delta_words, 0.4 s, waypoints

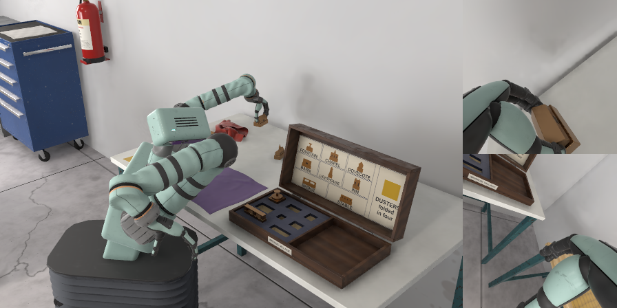R -160 767 1040, 0 100 0, 100 0 -10, 81, tips 13 -10 103, 18 89 104, 3 90 105. L 110 844 2116, 1 100 0, -61 0 -80, 51, tips 13 -6 105, 17 -69 105, 3 -70 105. Base. Camera 953, -1 43 90, 100 3 0

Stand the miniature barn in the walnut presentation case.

R near 1 tipaway 0 L left 11 up 33 near 130 cw 26 close 15t501478497i500514498m500507498 B500500500
